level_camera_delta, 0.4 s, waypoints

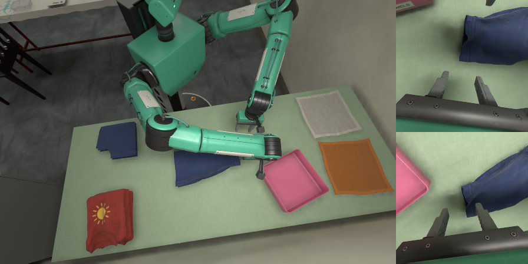R 182 801 222, -14 98 12, -99 -14 -2, 55. L 172 802 364, -15 98 -11, -99 -14 3, 54. Base. Camera 947, -6 91 40, 100 6 0

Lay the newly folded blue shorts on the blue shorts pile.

R474591512498497497500 L482591473502496496500 B500500500
